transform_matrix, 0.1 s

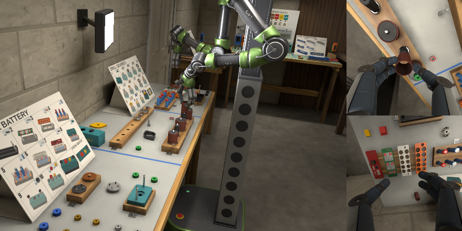R 363 -420 209, 1 0 -100, 5 100 0, 60, tips 0 -39 145, 12 38 147, -12 38 147. L 182 168 148, 1 0 -100, 78 -62 0, 28, tips 0 24 145, 12 -21 146, -12 -22 146. Base. Camera -56 1636 648, 18 -91 -36, -97 -23 8
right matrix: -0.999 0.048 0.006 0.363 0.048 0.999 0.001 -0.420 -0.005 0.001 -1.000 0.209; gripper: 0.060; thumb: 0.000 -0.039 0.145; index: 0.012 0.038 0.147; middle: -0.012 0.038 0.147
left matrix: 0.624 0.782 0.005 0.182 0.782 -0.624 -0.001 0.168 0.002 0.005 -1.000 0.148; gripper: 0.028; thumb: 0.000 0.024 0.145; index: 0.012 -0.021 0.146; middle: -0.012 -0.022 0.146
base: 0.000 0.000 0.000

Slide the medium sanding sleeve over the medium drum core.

right matrix: -0.999 0.048 0.005 0.363 0.048 0.999 0.002 -0.420 -0.005 0.002 -1.000 0.209; thumb: 0.000 -0.039 0.146
left matrix: 0.624 0.781 0.005 0.182 0.781 -0.624 -0.001 0.169 0.002 0.004 -1.000 0.146; gripper: 0.013; thumb: 0.000 0.013 0.142; index: 0.012 -0.013 0.143; middle: -0.012 -0.013 0.144
